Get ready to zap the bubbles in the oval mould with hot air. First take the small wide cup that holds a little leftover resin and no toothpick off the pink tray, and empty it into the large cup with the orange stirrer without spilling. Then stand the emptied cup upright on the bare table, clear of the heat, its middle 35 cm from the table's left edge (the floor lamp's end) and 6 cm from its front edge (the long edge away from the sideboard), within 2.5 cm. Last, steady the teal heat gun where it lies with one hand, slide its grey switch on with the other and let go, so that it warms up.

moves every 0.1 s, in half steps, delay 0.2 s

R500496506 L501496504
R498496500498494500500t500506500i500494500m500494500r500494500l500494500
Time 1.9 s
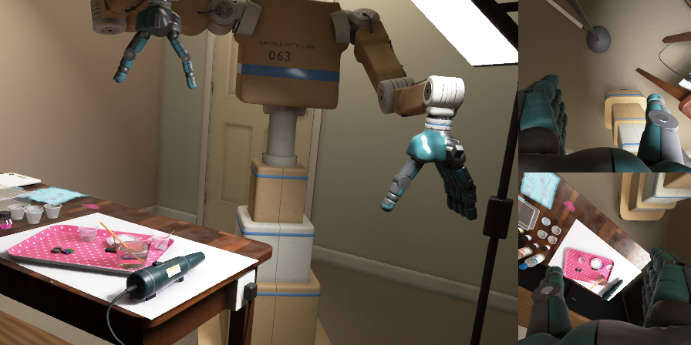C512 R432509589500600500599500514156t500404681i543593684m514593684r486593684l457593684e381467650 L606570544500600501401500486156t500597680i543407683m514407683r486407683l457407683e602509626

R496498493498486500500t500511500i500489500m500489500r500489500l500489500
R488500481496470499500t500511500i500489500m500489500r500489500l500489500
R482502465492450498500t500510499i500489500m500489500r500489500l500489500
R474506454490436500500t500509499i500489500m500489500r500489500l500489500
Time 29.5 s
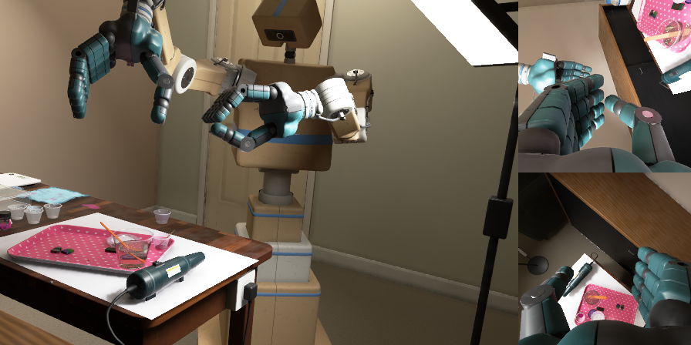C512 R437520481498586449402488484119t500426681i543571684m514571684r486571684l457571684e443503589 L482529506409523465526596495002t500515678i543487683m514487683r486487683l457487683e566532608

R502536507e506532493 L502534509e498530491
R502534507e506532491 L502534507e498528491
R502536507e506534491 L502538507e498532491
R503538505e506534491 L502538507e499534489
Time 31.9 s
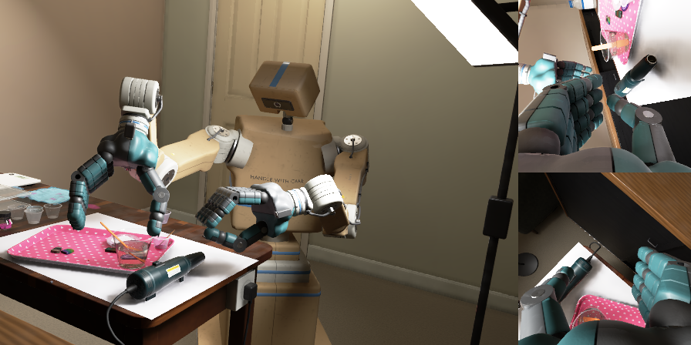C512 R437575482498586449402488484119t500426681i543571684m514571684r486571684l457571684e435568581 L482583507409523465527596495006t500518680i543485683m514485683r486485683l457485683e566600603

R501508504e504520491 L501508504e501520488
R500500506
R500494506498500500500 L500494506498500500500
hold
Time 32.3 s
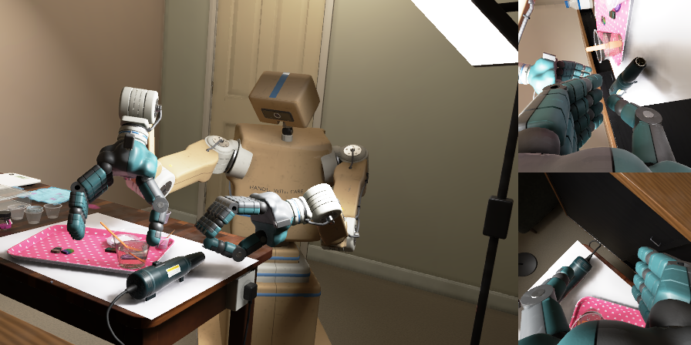C512 R437579482498586449402488484119t500426681i543571684m514571684r486571684l457571684e434576579 L482588507409523465526596495006t500518680i543485683m514485683r486485683l457485683e566609601

R501502502
hold
hold
R500504500506500500500 L494504492500502500500
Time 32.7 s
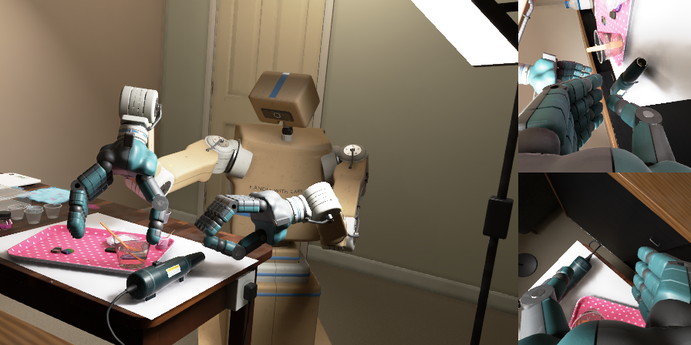C512 R437579482498585448402488484119t500426681i543571684m514571684r486571684l457571684e433576579 L481587507409523464527596495006t500518680i543485683m514485683r486485683l457485683e566609601

R499514496513502497500 L480512474500506500500
R498522491517502498500 L470522464500508498500
R498526491517502498500 L468530465501508494500
R501522496513500499500 L476530480502504492500
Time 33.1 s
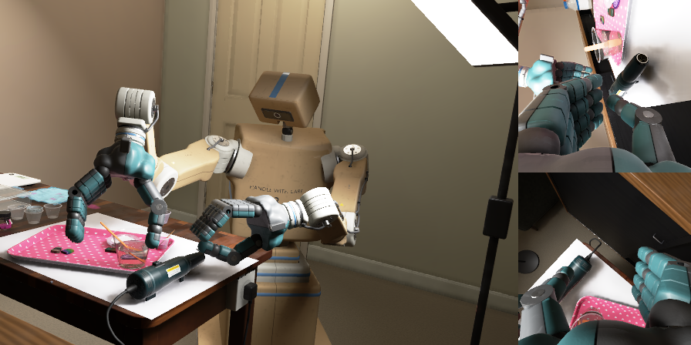C512 R436582481499589454402491484119t500426681i543571684m514571684r486571684l457571684e436573578 L478590503408524468527596494006t500518680i543485683m514485683r486485683l457485683e566605599

R501516502508500500500 L488524497502502490500
R501512504504500499500 L496520507502500490500
R501510502502502500500 L500512510502500492500
R501510502502502500500 L501512511502500492500
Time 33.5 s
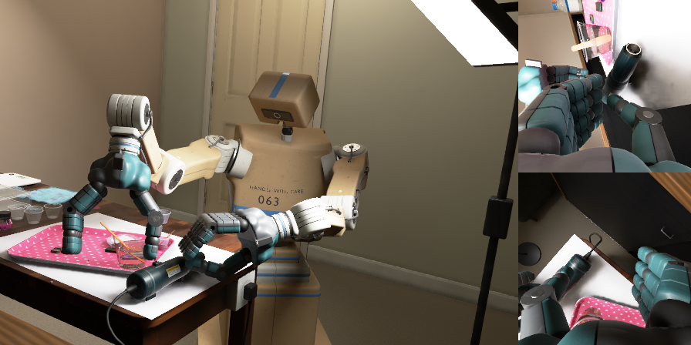C512 R436587479500593463402493483119t500426681i543571684m514571684r486571684l457571684e441568576 L474597498409530472532595495006t500518680i543485683m514485683r486485683l457485683e563592595

R503510505502500500500 L503508511501500494500
R502510507 L503506511501500496500
R502512507 L503508511501500494500
R501508504 L503506511
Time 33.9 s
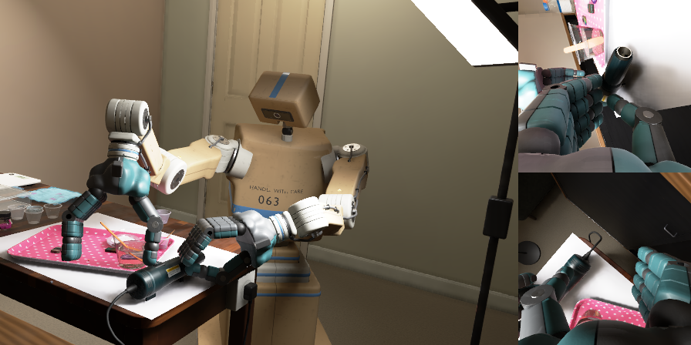C512 R436590479500593464402494483119t500426681i543571684m514571684r486571684l457571684e442567576 L473600499410534472537593496006t500518680i543485683m514485683r486485683l457485683e562591595

hold
hold
Li500502500
R500500506
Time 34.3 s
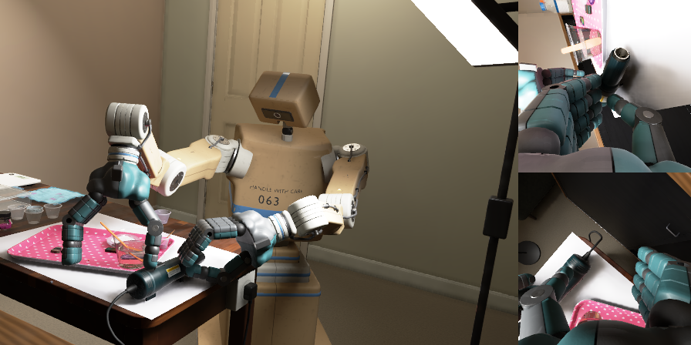C512 R436591479501593464402494483120t500425681i543571684m514571684r486571684l457571684e441569576 L474601499411536472538592497008t500518680i543484684m514484684r486484684l457484684e562591595

R502500509t500501499 L502504509
R503500513 L500506510
R504500516 Li500503499
R504500516
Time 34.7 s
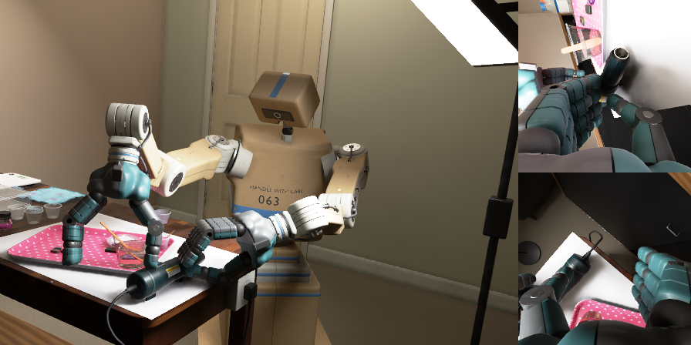C512 R436592479501593464402494483120t500425680i543571684m514571684r486571684l457571684e441569576 L474601499411536472538592497008t500518680i543484684m514484684r486484684l457484684e562591595

R506500516502500500500 L502506509i500504499
R508500518t500499500
R508498517
R505498512 Li500505499
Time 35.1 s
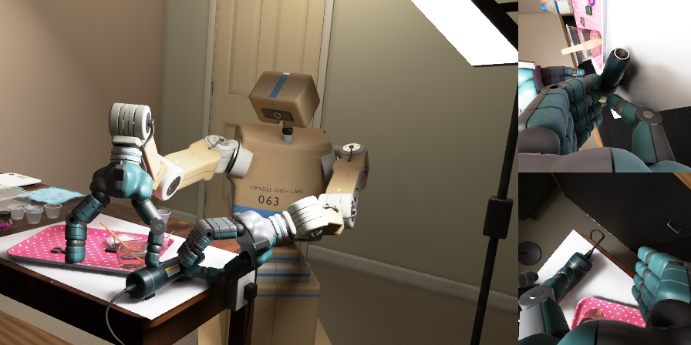C512 R437592481500593464401494484118t500427680i543571684m514571684r486571684l457571684e440572577 L473601499411536472538592497008t500518680i543484684m514484684r486484684l457484684e562591595

R504498509
Rt500498501
Li500506499
Rt500497500
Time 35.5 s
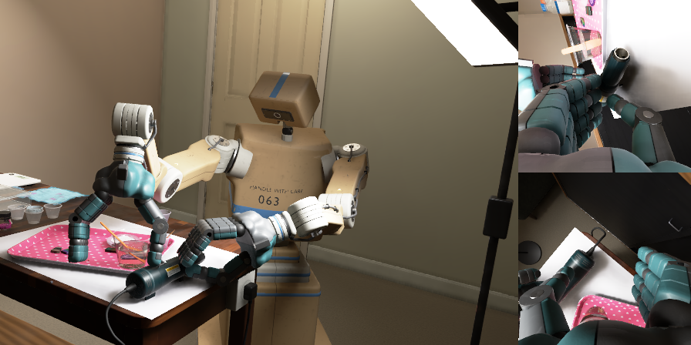C512 R438592483500593464401494485118t500427680i543571684m514571684r486571684l457571684e439574577 L473601499411536473538592497008t500518680i543484684m514484684r486484684l457484684e562591595

Rt500496500 Li500505499m500501500r500501500l500501500
R501492504 Lt500507501i500499499m500495500r500495500l500495500
R500478502 Lt500512500i500497498m500489499r500489499l500489499
R499458504498498501500t500497499 L506498508498500500500t500517500i500487498m500487499r500487499l500487499
